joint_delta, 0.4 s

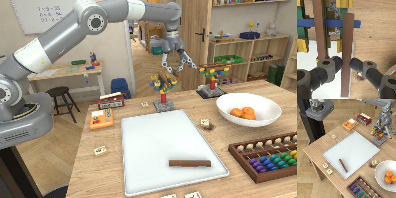R joints 9 54 29 48 -53 95 1, 796 33 254, 5 -1 -100, 96 -28 6, 10, tips 0 -18 175, 30 106 172, 0 15 177, -30 108 170. Torso joints 714. Base. Camera 276 -743 552, 37 81 -45, 89 -44 -7

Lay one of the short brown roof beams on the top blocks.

R441540487447492511514490t500516493i500502499m500474488r500500500 B500500500
